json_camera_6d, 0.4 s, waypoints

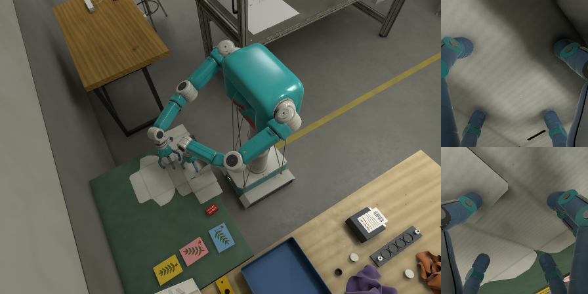R -282 93 1556, 28 76 58, 40 46 -79, 82, tips 0 -48 123, 48 0 123, 0 48 123, -48 0 123. L -163 94 1577, 8 51 85, 87 -45 18, 98, tips 0 55 123, 57 0 123, 0 -56 123, -56 0 123. Base. Camera 1396, -9 -51 -86
{"right": {"position": [-0.282, 0.093, 1.556], "rotation": [0.873, -0.455, 0.173, 0.397, 0.459, -0.795], "gripper": 0.082, "thumb": [0.000, -0.048, 0.123], "index": [0.048, 0.000, 0.123], "middle": [0.000, 0.048, 0.123], "ring": [-0.048, 0.000, 0.123]}, "left": {"position": [-0.163, 0.094, 1.577], "rotation": [-0.478, -0.731, 0.486, 0.874, -0.449, 0.184], "gripper": 0.098, "thumb": [0.000, 0.055, 0.123], "index": [0.057, 0.000, 0.123], "middle": [0.000, -0.056, 0.123], "ring": [-0.056, 0.000, 0.123]}, "base": [0.000, 0.000, 0.000]}

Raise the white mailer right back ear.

{"right": {"position": [-0.309, 0.037, 1.537], "rotation": [0.874, -0.455, 0.169, 0.366, 0.389, -0.845], "gripper": 0.103, "thumb": [0.000, -0.059, 0.123], "index": [0.056, 0.000, 0.123], "middle": [0.000, 0.057, 0.123], "ring": [-0.057, 0.000, 0.123]}, "left": {"position": [-0.164, 0.086, 1.562], "rotation": [-0.478, -0.729, 0.490, 0.873, -0.453, 0.180], "gripper": 0.085, "thumb": [0.000, 0.051, 0.124], "index": [0.048, 0.000, 0.123], "middle": [0.000, -0.047, 0.123], "ring": [-0.047, 0.000, 0.123]}, "base": [0.000, 0.000, 0.000]}
